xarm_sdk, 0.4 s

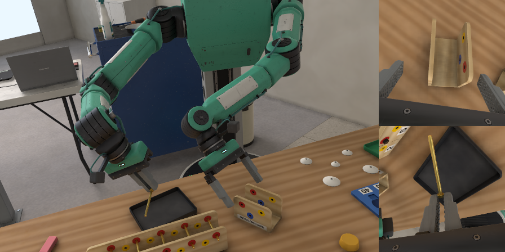R 730 -338 874, -4 44 -90, -28 -86 -41, 8. L 758 -108 840, 54 44 -72, 63 -77 0, 110. Camera 1406 -256 1392, -88 4 -47, 10 99 -10
right.set_servo_cartesian([729.6, -338.1, 873.7, -155.1, 9.2, -13.9])
right.set_gripper_position(62)
left.set_servo_cartesian([758.3, -108.0, 840.3, 180.0, -44.2, 39.3])
left.set_gripper_position(850)

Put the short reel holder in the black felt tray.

right.set_servo_cartesian([729.7, -337.8, 873.6, -155.1, 9.2, -14.0])
right.set_gripper_position(0)
left.set_servo_cartesian([766.9, -100.4, 828.4, 179.9, -44.2, 39.3])
